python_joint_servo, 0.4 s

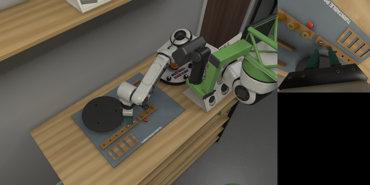R joints -1 90 -113 111 81 -69 59, 669 360 72, 0 0 -100, -83 56 -1, 32. Torso joints 499. Base. Camera 53 665 1120, 55 -32 -77, -52 -85 -1
arm.servo_j([-0.020, 1.563, -1.978, 1.942, 1.405, -1.202, 1.023])
arm.gripper.move(0.032)
torso.move(0.499)
base.move(0.000, 0.000, 0.000)

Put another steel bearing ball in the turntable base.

arm.servo_j([-0.074, 1.539, -1.995, 1.906, 1.389, -1.186, 0.936])
